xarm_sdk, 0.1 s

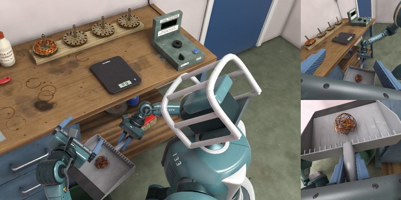R 366 -231 658, 39 64 -67, 86 -52 0, 22. L 418 32 1084, -8 -93 -35, -87 24 -43, 110. Camera 155 629 1923, 8 -68 -73, -98 -19 7
right.set_servo_cartesian([365.9, -231.0, 658.1, -179.9, -48.2, 58.7])
right.set_gripper_position(168)
left.set_servo_cartesian([418.3, 32.1, 1084.1, -129.1, -56.4, -151.0])
left.set_gripper_position(850)

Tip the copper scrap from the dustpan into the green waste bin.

right.set_servo_cartesian([355.5, -244.7, 609.6, -179.5, -44.7, 54.9])
right.set_gripper_position(2)
left.set_servo_cartesian([418.2, 32.3, 1084.3, -129.0, -56.4, -151.0])
